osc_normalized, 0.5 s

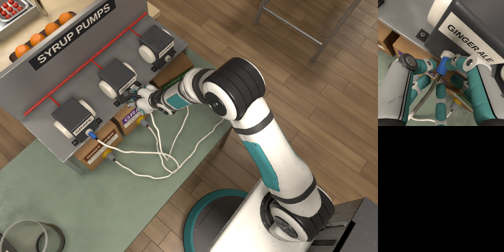R 714 -57 276, 68 1 -74, -22 -95 -21, 35, tips 0 -25 146, 24 -8 147, 15 20 146, -16 21 146, -25 -8 146. Base. Camera 244 256 1321, 21 -31 -93, -77 -64 4

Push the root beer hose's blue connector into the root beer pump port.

[-0.023, 0.003, 0.000, 0.000, 0.000, 0.000, 0.56, 0.000, 0.000, 0.000, 0.000, 0.000, 0.000, 0.000, 0.000, 0.000, 0.009, -0.008, -0.001, 0.007, 0.003, -0.001, 0.000, 0.000, 0.000]
